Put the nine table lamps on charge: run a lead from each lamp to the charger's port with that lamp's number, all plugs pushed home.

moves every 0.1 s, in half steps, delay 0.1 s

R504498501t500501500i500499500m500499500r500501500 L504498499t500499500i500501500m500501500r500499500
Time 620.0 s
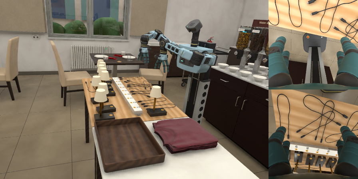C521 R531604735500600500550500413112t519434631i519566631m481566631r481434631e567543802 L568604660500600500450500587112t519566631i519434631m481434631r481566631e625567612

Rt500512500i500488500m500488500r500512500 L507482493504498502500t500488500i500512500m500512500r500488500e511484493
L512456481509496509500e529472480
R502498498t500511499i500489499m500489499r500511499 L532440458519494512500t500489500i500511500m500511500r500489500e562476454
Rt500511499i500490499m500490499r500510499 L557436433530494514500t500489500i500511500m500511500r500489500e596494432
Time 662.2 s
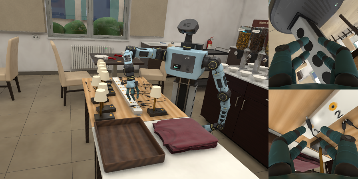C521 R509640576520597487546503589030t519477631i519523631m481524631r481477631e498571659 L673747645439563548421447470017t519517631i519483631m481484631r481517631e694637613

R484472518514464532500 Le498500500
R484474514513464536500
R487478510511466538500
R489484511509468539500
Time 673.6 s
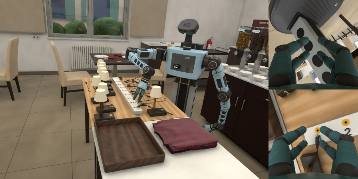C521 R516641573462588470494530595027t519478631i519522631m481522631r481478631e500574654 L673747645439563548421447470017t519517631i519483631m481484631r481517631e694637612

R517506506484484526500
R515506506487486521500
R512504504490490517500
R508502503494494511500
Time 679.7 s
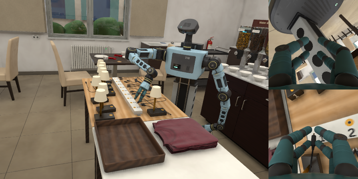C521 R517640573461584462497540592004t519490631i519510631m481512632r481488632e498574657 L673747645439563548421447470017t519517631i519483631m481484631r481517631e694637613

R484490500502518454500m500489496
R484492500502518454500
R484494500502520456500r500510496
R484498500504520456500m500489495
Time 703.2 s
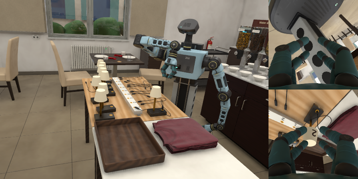C521 R568597585482595475580500440025t519479631i519521631m481521631r481480631e515546642 L673747645439563548421447470017t519517631i519483631m481484631r481517631e694637612

B501511502
B502523504
B502535506
B503545507
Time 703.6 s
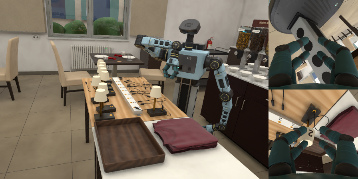C521 R575597580482595475581499441025t519479631i519521631m481521631r481479631e523546636 L680746641439564547421447469017t519517631i519483631m481484631r481517631e702637608

B504553508
B504558510
B504560510
B504559510
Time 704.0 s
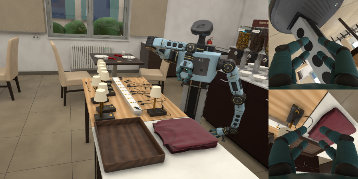C521 R595597566483595475582500443025t519479631i519521631m481521631r481479631e538546624 L698747630437563546422447467017t519517631i519483631m481484631r481517631e718637600

B503556510
B503551509
B503543507
B502533505
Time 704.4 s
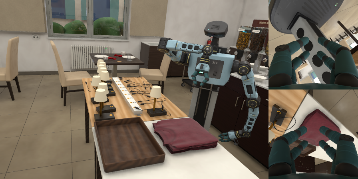C521 R618597552483595474583500445025t519479631i519521631m481521631r481480631e559546608 L719747619436563544423447465017t519517631i519483631m481484631r481517631e740637589

B501521503
B501509502
B505507502
B511517504
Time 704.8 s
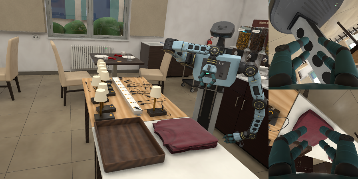C521 R625597548484595474584499446025t519479631i519521631m481521631r481479631e568546601 L726747616436563543423447464017t519517631i519483631m481484631r481517631e749637584

B518530507
B524540510
B529547511
B531551512
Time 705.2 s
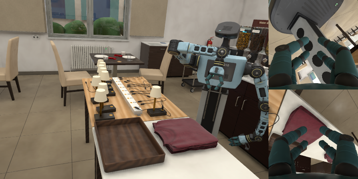C521 R638597531484595473585500448025t519479631i519521631m481521631r481479631e580546583 L736747601435563542424447462017t519517631i519483631m481484631r481517631e760637571

B530551512
B528547511
B524540510
B518530507
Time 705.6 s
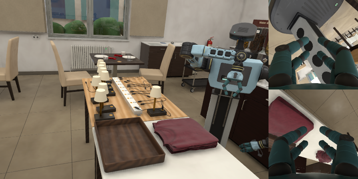C521 R654597509485595473587500451025t519479631i519521631m481521631r481479631e594546560 L750747583433563540426447459017t519517631i519483631m481484631r481517631e775637554

B510518504
hold
hold
hold
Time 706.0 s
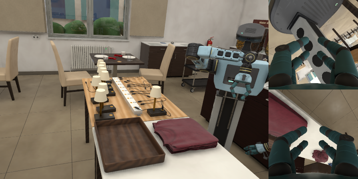C521 R657597506485595473587500451025t519479631i519521631m481521631r481479631e597546556 L753747580433563539426447459017t519517631i519483631m481484631r481517631e779637550

hold
hold
hold
hold
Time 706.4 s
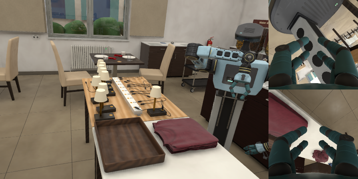C521 R657597505485595473587500452025t519479631i519521631m481521631r481479631e597546555 L753747580433563539426447459017t519517631i519483631m481484631r481517631e779637550

hold
R477508507506494497500t500499500i500501500m500501500r500498500
R452516510515488492500
R419530518524482489500t500499500r500499500
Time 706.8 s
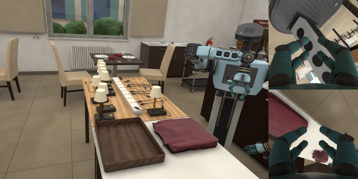C521 R655598506487596475589500454026t519479631i519521631m481522631r481478631e595548556 L753747580433563539426447459017t519517631i519483631m481484631r481517631e779637550

R390538524530476486500
R371544532534474486500
R362544535538472487500e428554573
R360542538538474489500e440546573
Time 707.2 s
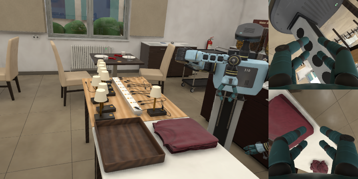C521 R637605510497600491594500466027t519478631i519522631m481522631r481478631e582557566 L753747580433563539426447459017t519517631i519483631m481484631r481517631e779637550

R358538540538474491500e451540570
R357534544538476491500e462536562
R357532546537476493500e471530553
R357530546537476495500
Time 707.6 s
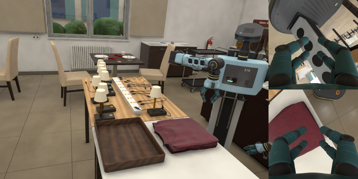C521 R614610517504599511598499479027t519478631i519522631m481522631r481478631e575563577 L753747580433563539426447459017t519517631i519483631m481484631r481517631e779637550

R357528548537476497500
R357526548536476499500
R357526548536476499500e494504515
R359528548536476501500e499490508
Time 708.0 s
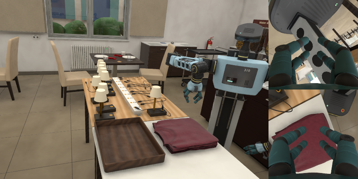C521 R592615525504595531600498492027t519478631i519522631m481522631r481478631e573567582 L753747580433563539426447459017t519517631i519483631m481484631r481517631e779637550

R359528546536476503500e504476499
R359528546536476505500e507478489
R357528548535476507500e508486485
R357528548535474507500
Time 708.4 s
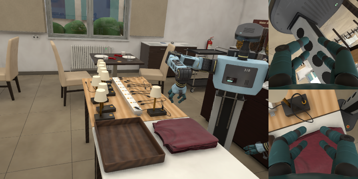C521 R570620532499587549600498505027t519478631i519522631m481522631r481478631e573564582 L753747580433563539426447459017t519517631i519483631m481484631r481517631e779637550

R357530548533474508500
R361532548535472509500
R363534549535470511500
R363534549537468513500
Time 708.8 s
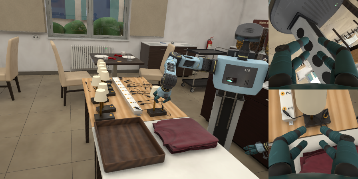C521 R547625540490577563598498518027t519478631i519522631m481522631r481478631e574567577 L753747580433563539426447459017t519517631i519483631m481484631r481517631e779637550

R364536551536468515500
R372538554538466517500
R380538555538466519500
R396538557538464519500
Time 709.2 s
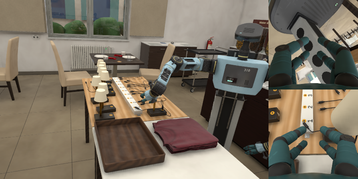C521 R528631548476564573595498532027t519478631i519522631m481522631r481478631e576572573 L753747580433563539426447459017t519517631i519483631m481484631r481517631e779637550

R416538558538466521500
R444540561536466521500e489536525
R472540561532470520500e482530542
R501536557524476517500e479518554
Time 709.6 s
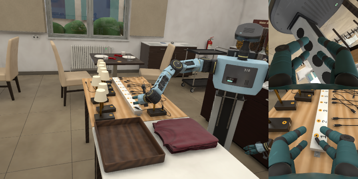C521 R515637558458545579588499548027t519478631i519522631m481522631r481478631e576579572 L753747580433563539426447459017t519517631i519483631m481484631r481517631e779637550

R522530551517482512500e481502552
R524520535
hold
hold
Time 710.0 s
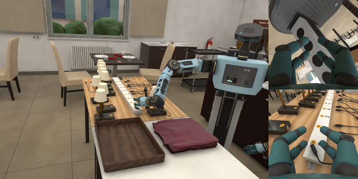C521 R517641565448535578583500556027t519478631i519522631m481522631r481478631e573580580 L753747580433563539426447459017t519517631i519483631m481484631r481517631e779637550

hold
hold
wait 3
R504498501
hold
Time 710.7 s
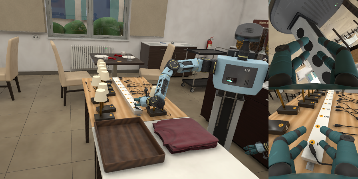C521 R517642566448535578583499556027t519478631i519522631m481522631r481478631e573580581 L753747580433563539426447459017t519517631i519483631m481484631r481517631e779637550

hold
R502498500500500502500
hold
hold
hold
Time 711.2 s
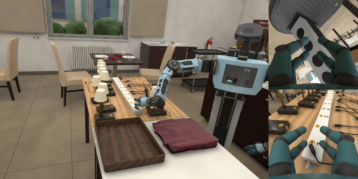C521 R518642565447534578583500556027t519478631i519522631m481522631r481478631e573580581 L753747580433563539426447459017t519517631i519483631m481484631r481517631e779637550

R504516501502498500500
R504534499
R504546499502498502500
R502546498
